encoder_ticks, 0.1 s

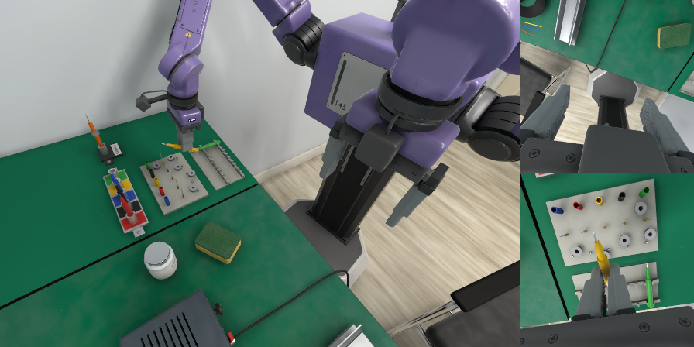R joints 158 43 10 122 101 59 32, 446 -306 125, 10 -2 -99, -17 -98 0, 10. L joints 151 34 55 103 -9 -106 86, 431 137 340, 0 0 -100, 0 -100 0, 94. Torso joints 662. Base. Camera 692 182 600, -51 -44 -74, -71 70 7
3841,2538,2158,3431,3198,2714,2417,10,3763,2437,2676,3217,1943,838,3023,94,662,0,0,2048

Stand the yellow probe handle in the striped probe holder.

3856,2530,2099,3428,3055,2538,2578,7,3763,2436,2676,3217,1943,839,3023,94,662,0,0,2048
